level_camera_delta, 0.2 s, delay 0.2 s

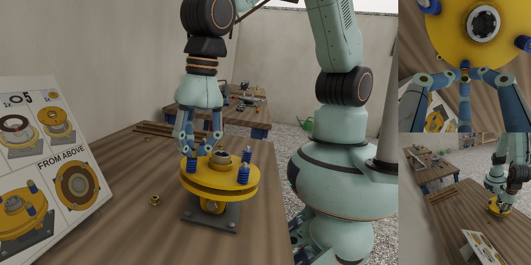R 5 168 455, -1 100 1, 34 1 -94, 12, tips 0 -14 145, 13 7 145, -11 7 145. Base. Camera 1145, 3 28 96, 99 -11 0

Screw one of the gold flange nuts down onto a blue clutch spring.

R500502500499602501488t500509495i488495494m510494494 B500500500
